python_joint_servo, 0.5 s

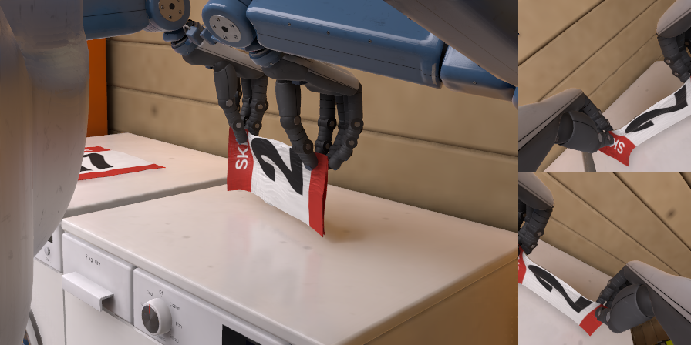R joints 61 48 -67 116 27 -115 104, 714 -334 141, 9 -13 -99, 57 -80 16, 0, tips 22 54 176, 30 75 178, 5 75 178, -18 70 173, -39 73 155. L joints 70 4 -65 60 65 -51 -7, 905 -201 142, 10 -14 -99, -57 80 -17, 0, tips 22 -57 178, 30 -76 180, 5 -73 178, -17 -70 173, -39 -72 155. Torso joints 423. Camera -275 -304 349, 97 6 -23, 7 -100 4
right.servo_j([1.059, 0.836, -1.177, 2.025, 0.475, -2.015, 1.809])
right.gripper.move(0.000)
right.move_thumb(0.022, 0.054, 0.176)
right.move_index(0.030, 0.075, 0.178)
right.move_middle(0.005, 0.075, 0.178)
right.move_ring(-0.018, 0.070, 0.173)
right.move_little(-0.039, 0.073, 0.155)
left.servo_j([1.218, 0.066, -1.142, 1.042, 1.139, -0.896, -0.119])
left.gripper.move(0.000)
left.move_thumb(0.022, -0.057, 0.178)
left.move_index(0.030, -0.076, 0.180)
left.move_middle(0.005, -0.073, 0.178)
left.move_ring(-0.017, -0.070, 0.173)
left.move_little(-0.039, -0.072, 0.155)
torso.move(0.423)

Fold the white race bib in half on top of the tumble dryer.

right.gripper.move(0.001)
right.move_thumb(0.022, 0.060, 0.174)
right.move_index(0.029, 0.071, 0.177)
right.move_middle(0.006, 0.073, 0.177)
left.move_thumb(0.022, -0.070, 0.174)
left.move_index(0.029, -0.066, 0.176)
left.move_middle(0.006, -0.071, 0.177)
left.move_ring(-0.017, -0.071, 0.173)
left.move_little(-0.039, -0.073, 0.155)
